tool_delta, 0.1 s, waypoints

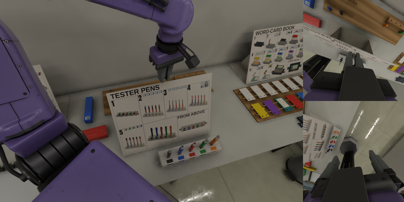R 346 254 83, 0 100 0, 81 0 -59, 94. L 43 359 365, -3 100 7, 88 0 48, 11. Base. Head 36 54. Camera 671, 0 81 59, 100 0 0

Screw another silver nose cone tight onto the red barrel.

R501500500 L407492526501500491489 E499500
